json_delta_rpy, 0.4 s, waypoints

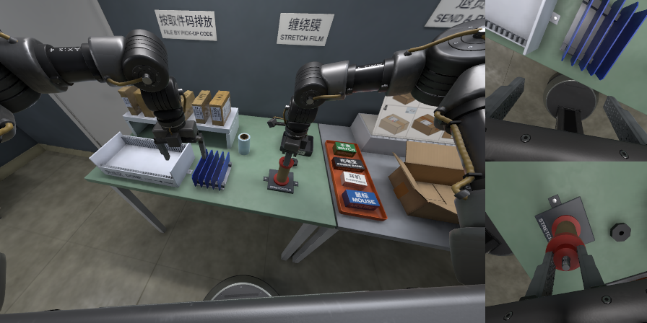R 540 -193 146, 0 0 -100, 92 -40 0, 31. L 513 168 212, 0 0 -100, 0 -100 0, 110. Base. Camera 129 -4 597, 67 -3 -74, -5 -100 0

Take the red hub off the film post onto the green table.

{"right": {"position": {"x": 7.6, "y": 2.8, "z": 62.6}, "rotation": {"roll": 0.1, "pitch": -0.1, "yaw": -8.2}, "grip": 0.19}}
